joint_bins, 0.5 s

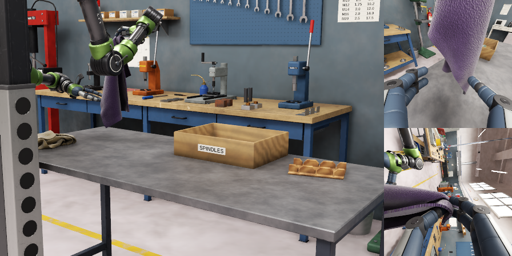R joints -2 14 116 50 -112 -55, 513 15 486, 8 99 -7, 1 7 100, 0, tips 0 -5 145, 12 11 148, -12 6 147. L joints 20 -4 85 69 -113 -3, 469 129 194, 54 -77 -34, -82 -57 0, 75, tips 0 47 145, 12 -46 147, -12 -45 147. Torso joints 844. Base. Camera -1131 -1634 458, 79 59 -17, 60 -80 0

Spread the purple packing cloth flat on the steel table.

128 128 128 128 128 128 0 128 128 128 128 128 128 128 128 128 128 128 128 128 128 128 153 128 128 128 128 128 128 128 128 128 128 128 128 128
